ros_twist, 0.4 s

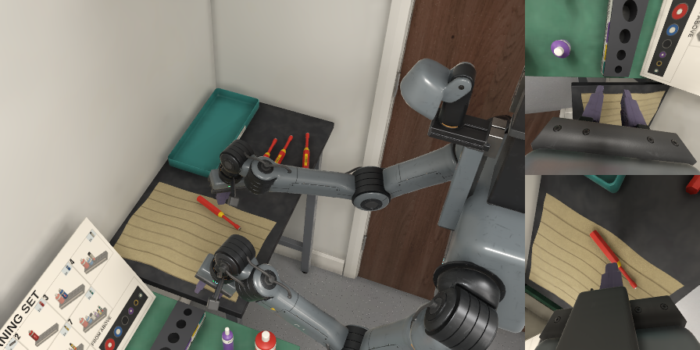R 694 -103 915, 28 -4 -96, -74 -65 -19, 0. L 579 214 974, 37 -1 -93, 93 -2 37, 33. Base. Camera 156 922 2292, 25 -62 -74, -93 -38 0

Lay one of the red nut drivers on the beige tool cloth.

right_twist: {linear: {x: 0.052, y: -0.004, z: -0.057}, angular: {x: -0.20, y: 0.23, z: 0.99}}
right_gripper: {position: 0.029}
left_twist: {linear: {x: 0.000, y: 0.000, z: 0.000}, angular: {x: 0.00, y: 0.00, z: 0.00}}
left_gripper: {position: 0.033}
cmd_vel: {linear: {x: 0.000, y: 0.000}, angular: {z: 0.000}}
